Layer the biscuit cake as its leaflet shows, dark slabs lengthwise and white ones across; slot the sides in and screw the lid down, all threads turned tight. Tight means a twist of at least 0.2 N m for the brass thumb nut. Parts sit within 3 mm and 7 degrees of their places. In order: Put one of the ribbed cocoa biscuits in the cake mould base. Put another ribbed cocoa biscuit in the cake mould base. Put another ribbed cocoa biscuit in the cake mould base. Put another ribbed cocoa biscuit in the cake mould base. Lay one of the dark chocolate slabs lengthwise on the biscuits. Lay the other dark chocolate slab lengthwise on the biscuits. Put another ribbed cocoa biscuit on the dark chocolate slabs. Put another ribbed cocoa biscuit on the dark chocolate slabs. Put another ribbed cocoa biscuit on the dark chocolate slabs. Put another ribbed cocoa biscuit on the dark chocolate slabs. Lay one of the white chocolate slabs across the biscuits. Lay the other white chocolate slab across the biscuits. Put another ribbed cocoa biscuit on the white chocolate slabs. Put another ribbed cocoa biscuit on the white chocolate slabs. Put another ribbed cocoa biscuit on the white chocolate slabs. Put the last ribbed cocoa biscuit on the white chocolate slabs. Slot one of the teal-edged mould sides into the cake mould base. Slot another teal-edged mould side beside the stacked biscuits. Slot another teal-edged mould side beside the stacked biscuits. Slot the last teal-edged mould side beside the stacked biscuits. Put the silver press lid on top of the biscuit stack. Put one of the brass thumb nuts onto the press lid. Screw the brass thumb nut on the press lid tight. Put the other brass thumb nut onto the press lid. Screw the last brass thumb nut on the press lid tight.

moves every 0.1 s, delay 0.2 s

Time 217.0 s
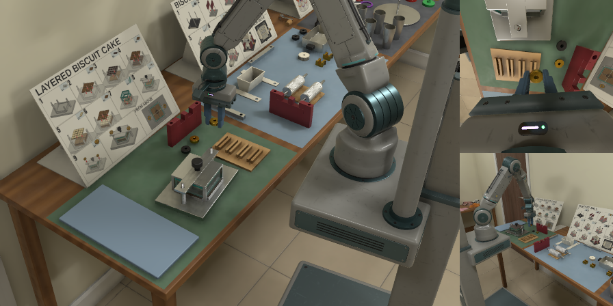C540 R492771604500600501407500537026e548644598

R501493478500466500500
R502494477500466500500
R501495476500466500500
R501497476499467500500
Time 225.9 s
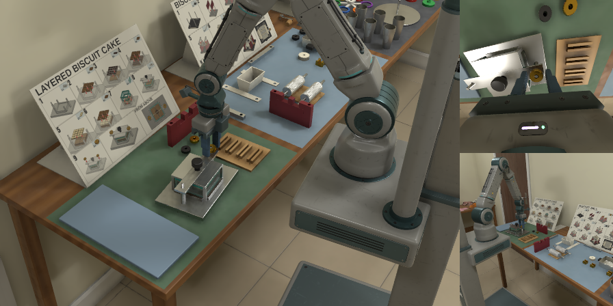C540 R490776582500600500547500588038e533641571

R501500500500445500500
R501500500500445500500
R500500500500446500500e506504522
R500500500500446500500
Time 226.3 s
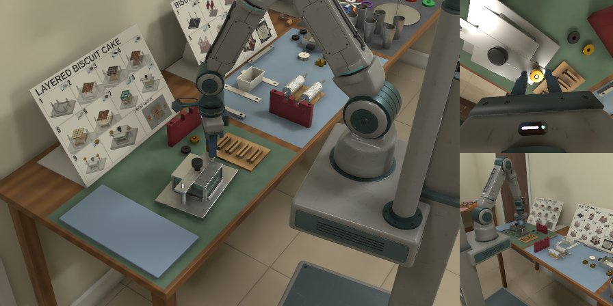C540 R490776582500600500471500596038e535642578

R500500500500446500500
R500500500500445500500
R500500500500445500500
R500500500500446500500
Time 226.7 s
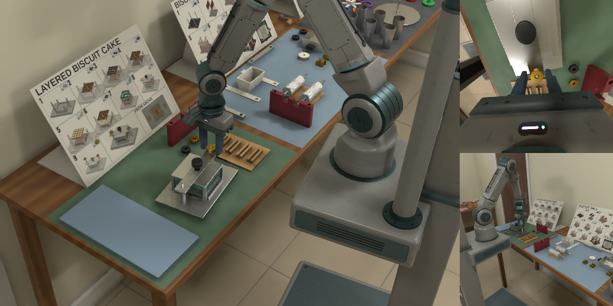C540 R490776582500600500412500547038e538644586

R500500500500446500500
R500500500500446500500
R500500501500445500500
R500500500500457500500
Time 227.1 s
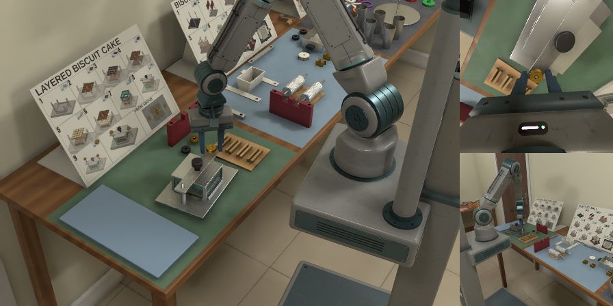C540 R490776581500600500402500480038e540646595

R500500500500478500500
hold
hold
R500500500500501500473
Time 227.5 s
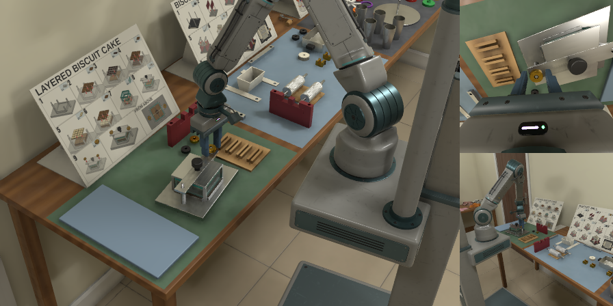C540 R490776582500600500437500423038e542649601

hold
hold
hold
R500500500500512500500
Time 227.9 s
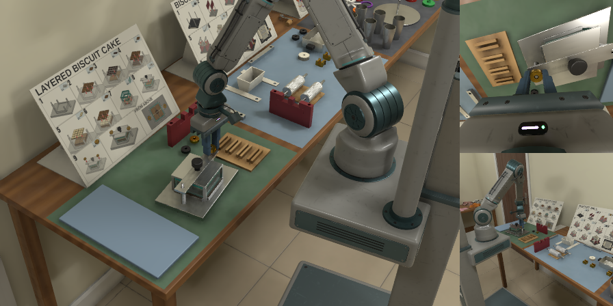C540 R490776582500600500437500423025e542649601

R500500500500532500500
R500500500500548500500
R500500500500554500500
R501500500500555500500
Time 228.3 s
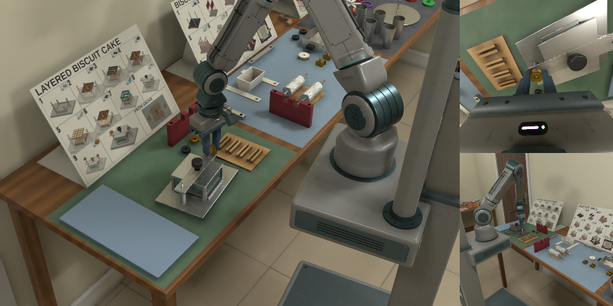C540 R490776582500600500422500437025e541648599

R501500500500555500500
R501500500500555500500
R501500500500554500500
R501500500500554500500
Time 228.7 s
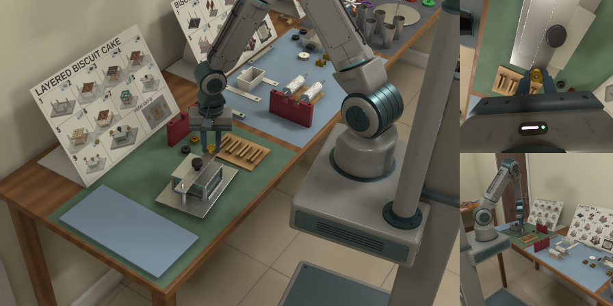C540 R490776582500600500400500510025e539645590

R501500500500555500500
R501500500500555500500
R501500500500555500500
R501500500500554500500
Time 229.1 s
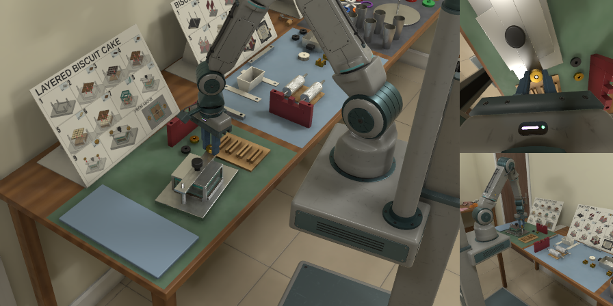C540 R490776582500600500437500577025e537643582

R501500500500554500500
R501500499500555500500
R501500499500555500500
R501500499500554500500
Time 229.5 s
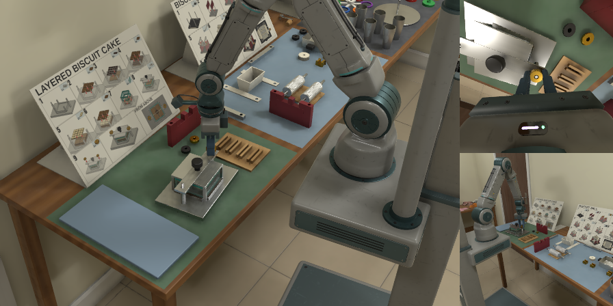C540 R490776582500600500510500600025e534642575

R501500499500554500500
R501500499500555500500
R501501499499555500500
R501501499499554500500
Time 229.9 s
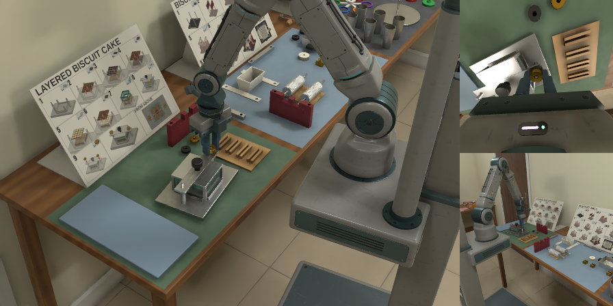C540 R490776582500600500577500563025e532641567

R501501499500554500500
R501501499500555500500
R501501499500555500500e495502485
R501501499500554500500
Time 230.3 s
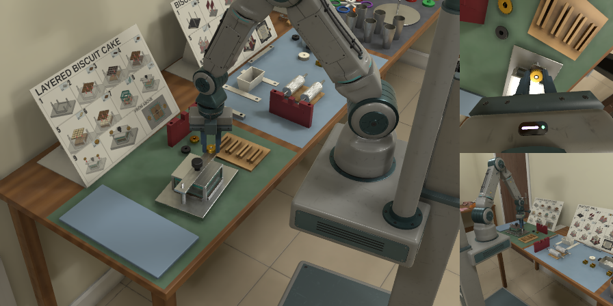C540 R490776582500600500600500490025e530642560

R501501499499554500500
R500501499500555500500
R500501499500555500500
R500501499500543500500
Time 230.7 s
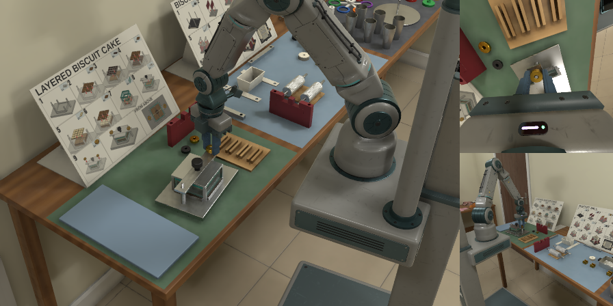C540 R490776582500600500563500423025e528643553

R500501499500522500500
hold
hold
R500501499500499500513
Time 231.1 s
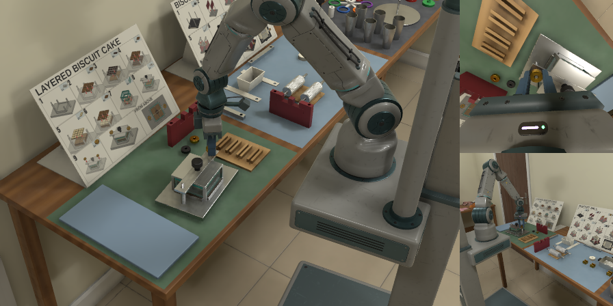C540 R490776582500600500510500400025e526645547

hold
hold
hold
R500499500500496500500
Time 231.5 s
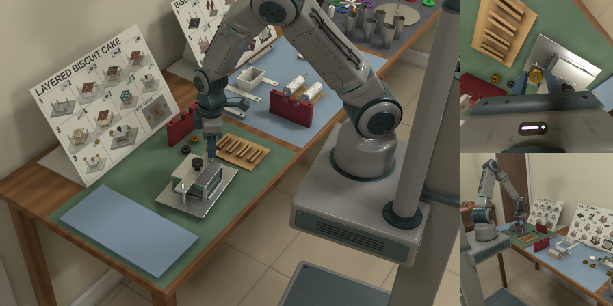C540 R490777581500600501509501400038e526645547

R500500500500478500500
R500500500500458500500
R501500501500448500500
R501499501500446500500
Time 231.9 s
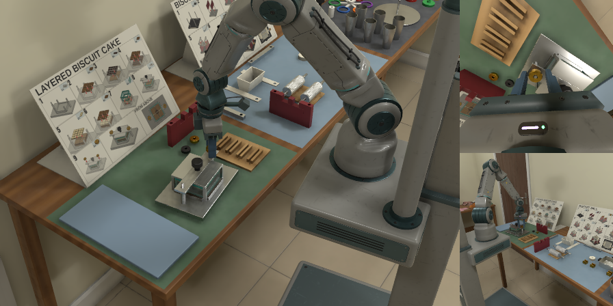C540 R490777581500600501522501402038e526645548

R500499500500445500500
R500500500500445500500
R500500500500445500500
R500500500500446499500
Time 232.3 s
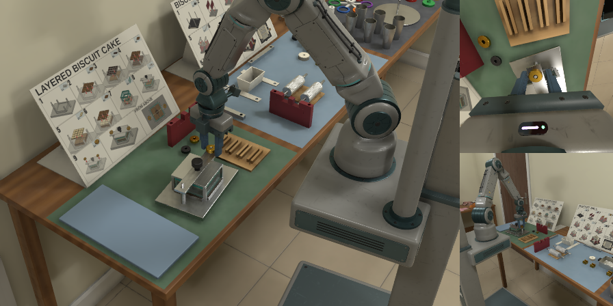C540 R490776581500600500583500445038e529643556

R500500500500446500500
R500500500500446500500
R500500501500445500500
R500500500500445500500
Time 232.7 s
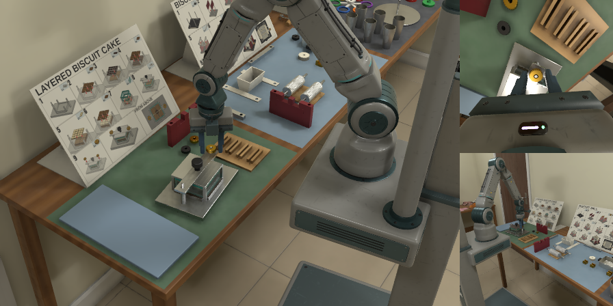C540 R490777581500600500598500520038e531642563

R500500500500446500500
R500500500500446499500
R500500500500446499500
R500500500500445500500
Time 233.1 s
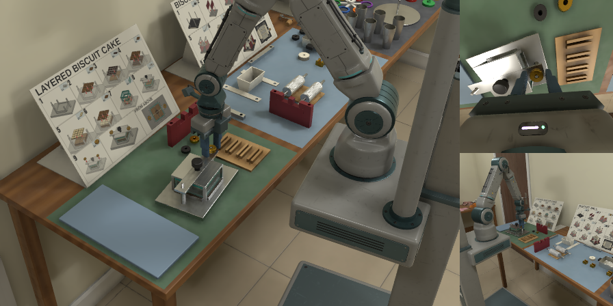C540 R490777582500600500555500583038e533641570

R500499501500445500500
R501500500500446500500
R500500500500446500500
R500500500500446500500
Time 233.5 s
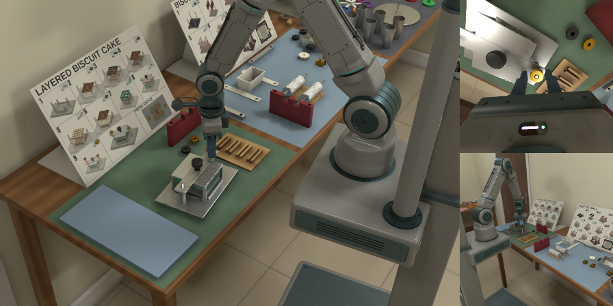C540 R490776582500600500480500598038e535642577

R500500500500446500500
R500500500500445500500
R500500500500445500500
R500500500500446500500
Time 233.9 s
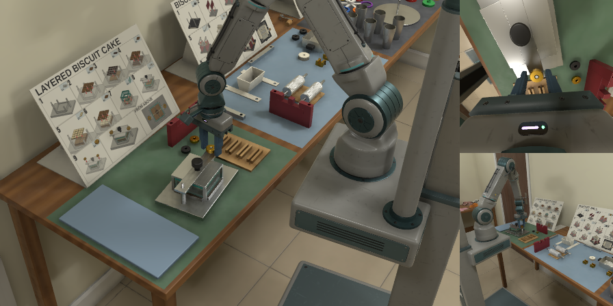C540 R490777582500600500417500555038e537643585

R501500500500446500500
R500500500500446500500e507509525
R500500500500445500500
R500500501500449500500
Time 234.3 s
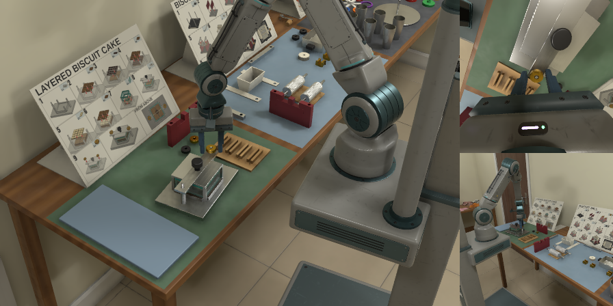C540 R490776582500600500402500480038e539646593

R500500500500467500500
hold
hold
R500500500500500500473
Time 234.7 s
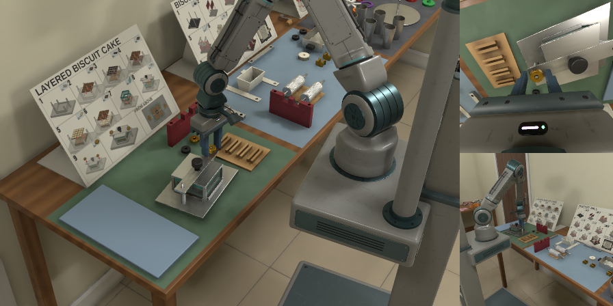C540 R490776582500600500435500424038e542650602

hold
hold
hold
R500500500500504500500
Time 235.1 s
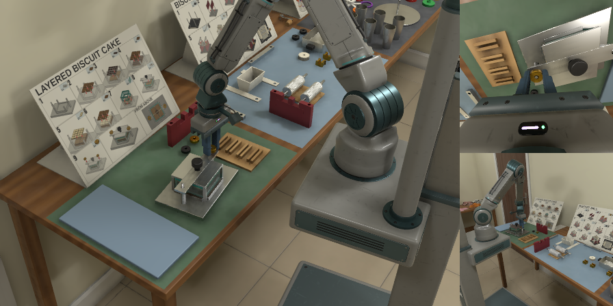C540 R490777582500600500437500422025e542650602

R500500500500522500500
R500500500500542500500
R500500500500553500500
R500500500500555500500
R500500500500555500500
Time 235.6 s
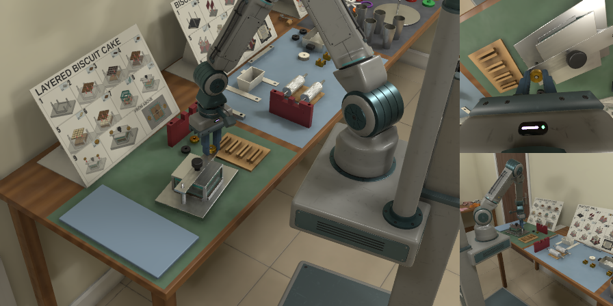C540 R490777582500600500417500444025e541648598

R501500500500555500500
R501500500500554500500
R501500500500554500500
R501500500500555500500
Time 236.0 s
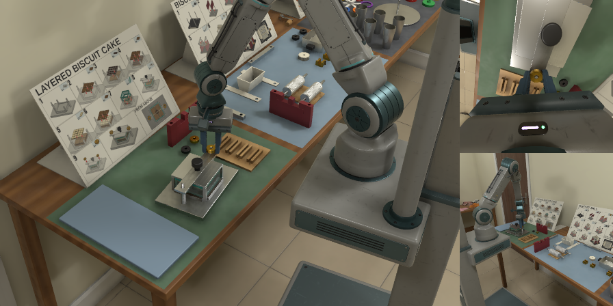C540 R490777581500600500401500510025e538645590

R501500500500555500500
R501500500500554500500
R501500500500554500500
R501500500500555500500
